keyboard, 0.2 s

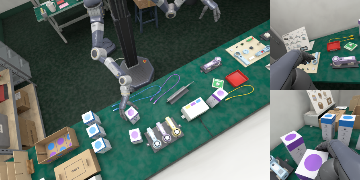R -139 961 281, 48 71 -51, -73 0 -69, 93, tips 15 -7 124, 21 101 125, 3 100 125, -13 101 122, -27 98 106. L 463 801 950, 4 97 -26, -81 18 56, 96, tips 15 12 123, 21 -106 124, 4 -106 125, -13 -107 122, -28 -104 102. Base. Camera 1111, -11 90 43, 99 12 0

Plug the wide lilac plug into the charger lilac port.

R> a7 r16 w7
